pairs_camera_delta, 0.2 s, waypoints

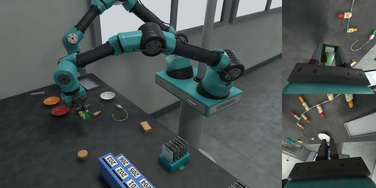R -324 -115 1306, 34 92 22, -25 -14 96, 9. L -282 69 1056, 13 80 59, 80 -44 41, 39. Camera 693, 0 -86 -51

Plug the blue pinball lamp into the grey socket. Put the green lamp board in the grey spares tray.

R: position x=+0 y=+2 z=-22 rotation rx=-15.0 ry=-5.5 rz=-4.4 grip=-3 | L: position x=+10 y=-19 z=+12 rotation rx=+4.5 ry=+13.4 rz=+6.8 grip=-10
